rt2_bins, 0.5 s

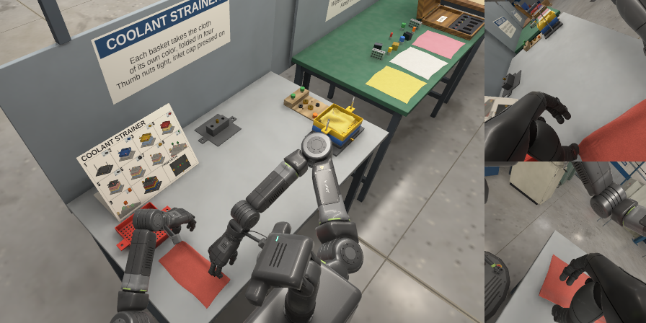R 309 -43 76, 0 0 -100, 4 100 0, 40, tips 15 19 124, 24 74 125, 6 74 125, -10 40 66, -21 39 60. L 511 -35 76, 0 0 -100, -6 100 0, 41, tips 15 -19 124, 23 -74 125, 6 -75 125, -10 -40 66, -22 -39 59. Base. Camera -78 285 1188, 45 -48 -75, -72 -69 0

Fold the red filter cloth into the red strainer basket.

0 137 127 131 130 141 90 148 128 128 128 128 128 128 128 128 128 128 128 128 128 128 128 120 149 132 126 140 165 141 128 128 128 128 127 128 128 127 128 128 128 128 128 128 128 128 128 128
